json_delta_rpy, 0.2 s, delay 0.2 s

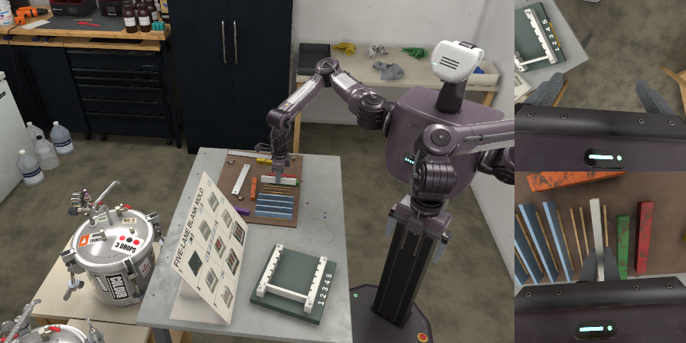R 201 -524 69, 0 0 -100, -85 -53 0, 9. L 511 123 404, 0 0 -100, 0 100 0, 110. Base. Camera 1259 276 1162, -59 -51 -62, -65 76 -1

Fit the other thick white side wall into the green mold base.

{"right": {"position": {"x": 37.8, "y": 37.0, "z": 2.0}, "rotation": {"roll": 0.1, "pitch": -0.1, "yaw": -1.6}, "grip": 0.00}}
